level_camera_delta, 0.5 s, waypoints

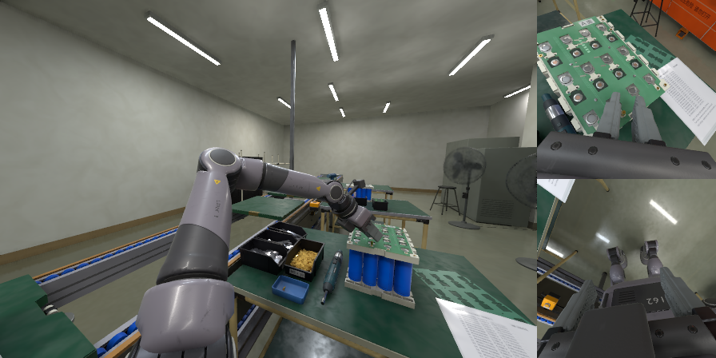R 263 49 11, 0 100 0, 30 0 -95, 94. L 313 220 516, 73 65 19, 26 0 -97, 20. Camera 408, 0 11 99, 100 0 0

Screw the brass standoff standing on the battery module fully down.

R500500500 L501501500483500565500
